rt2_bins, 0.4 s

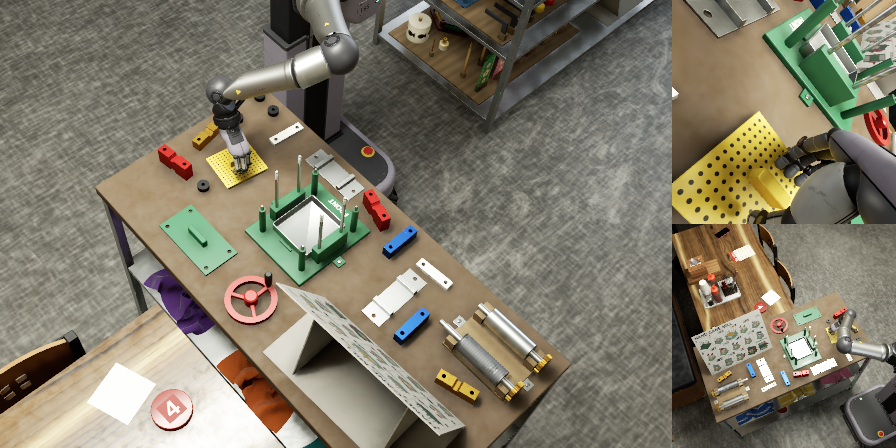R 195 -508 33, -22 -4 -97, 97 -15 -21, 44, tips 13 11 104, 18 67 105, 3 68 105, -10 68 102. Base. Camera 1208 -1226 1646, -37 40 -84, 67 74 6

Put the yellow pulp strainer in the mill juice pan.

0 128 128 128 128 128 128 168 127 137 128 129 122 128 128 123 128 128 128 128 128 128 128
